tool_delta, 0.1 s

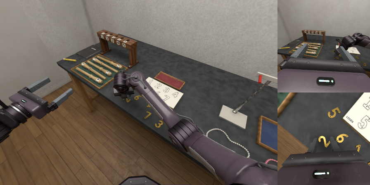R -82 556 474, 0 92 40, 99 -5 12, 42. L -309 315 312, 42 7 90, 90 8 -43, 110. Camera 598, 0 75 67, 100 0 0

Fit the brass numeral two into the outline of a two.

R500499500506498484500 L500500500500500500500
